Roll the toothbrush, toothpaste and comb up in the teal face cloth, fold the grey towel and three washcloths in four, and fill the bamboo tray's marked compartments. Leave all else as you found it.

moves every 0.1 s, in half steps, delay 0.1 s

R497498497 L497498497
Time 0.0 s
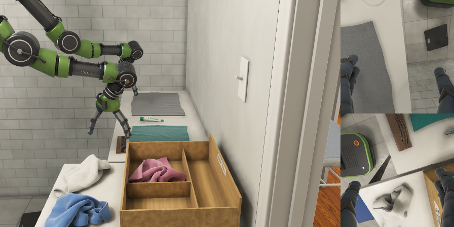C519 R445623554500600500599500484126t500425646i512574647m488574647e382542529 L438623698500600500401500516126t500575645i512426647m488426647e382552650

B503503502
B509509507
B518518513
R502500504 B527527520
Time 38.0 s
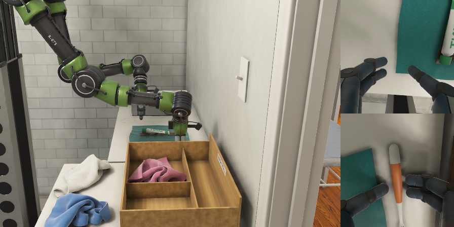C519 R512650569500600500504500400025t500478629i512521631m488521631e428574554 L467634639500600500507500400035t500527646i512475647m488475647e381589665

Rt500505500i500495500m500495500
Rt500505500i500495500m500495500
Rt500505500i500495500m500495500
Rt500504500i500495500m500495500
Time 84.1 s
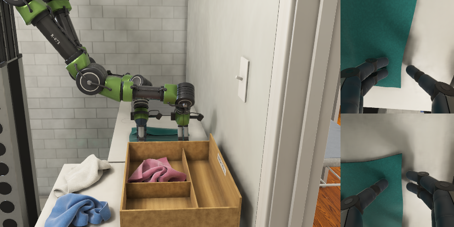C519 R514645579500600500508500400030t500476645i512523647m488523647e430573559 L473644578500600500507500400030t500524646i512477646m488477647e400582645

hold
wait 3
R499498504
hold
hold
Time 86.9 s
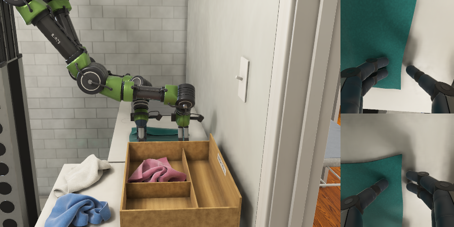C519 R514645579499600500508500400030t500476645i512523647m488523647e431572559 L473645578500600501507501400030t500524646i512477647m488477647e400581644

R497504500
Li500500499
hold
Rt500499501 Li500499500
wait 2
R499504501t500504501i500494500m500495500 L497504503t500495500i500504500m500504500
R497504503t500505500 L497504506
R497504506t500505500i500494500m500495500 L498504509t500495500
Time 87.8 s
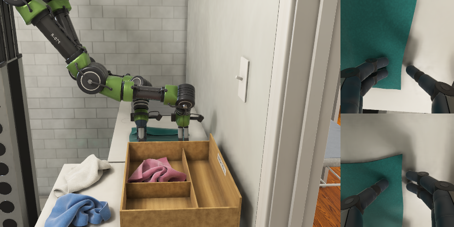C519 R514645579500600500508500400026t500478646i512521647m488521647e431572559 L473645579500600501507501400027t500522646i512478646m488478646e400581645

R496504507t500506500i500494500m500495500 L498504509t500495500i500504501m500504501
R496504507t500505500i500494500m500495500 L498502509t500495500m500504501
R496504507t500505500i500494500m500495500 L498504509t500495500i500504501m500504501
R497506506t500505500i500494500m500494500 L498504509t500495500i500505500m500505500
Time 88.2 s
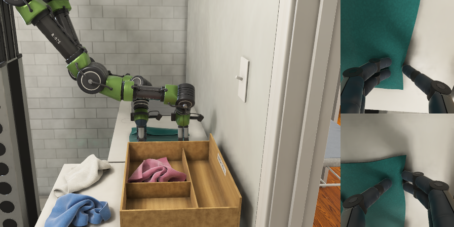C519 R514645581500600500508500400015t500483646i512515647m488516647e431572559 L473645580500600501507501400017t500517646i512483646m488482646e400582645

R497506506t500505500i500494500m500494500 L498506509t500494500i500505500m500505500
R497504506t500505500i500494500m500494500 L498506509t500494500i500505500m500505500
R497504506t500499500i500493499m500494499 L498506509t500494499i500505500m500505500
R496506504i500493499m500494499 L496506507t500494499i500504500m500504500
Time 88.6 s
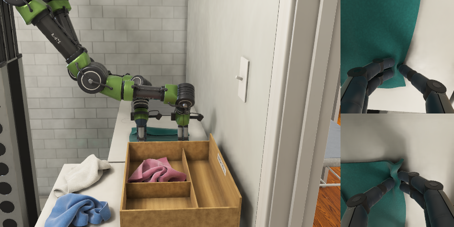C519 R514645582500600500508500400005t500488645i512509647m488510647e431572560 L473645581500600501507500400006t500511646i512488646m488488646e399582646

Rt500498500i500493499m500494499 Lt500494499i500504500m500504500
R497504503m500494500 L497504503t500495500i500504500m500504500
Ri500495499m500494500 Lt500499499i500504500m500504500
Rt500504499i500494497m500495498 Lt500499499i500505500m500505500
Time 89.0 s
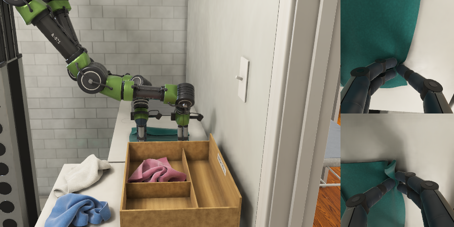C519 R514646582500600500508500400001t500487645i512504648m488505647e431572560 L473645582501600501507500400000t500507646i512491647m488491647e399582646

Rt500517492i500485492m500487492 Li500505500m500506500
Rt500527485i500476486m500479487 Li500506500m500501500
Rt500530482i500475484m500476485 Lt500491496i500506497m500505497
Rt500529483i500475485 Lt500479489i500514492m500515492
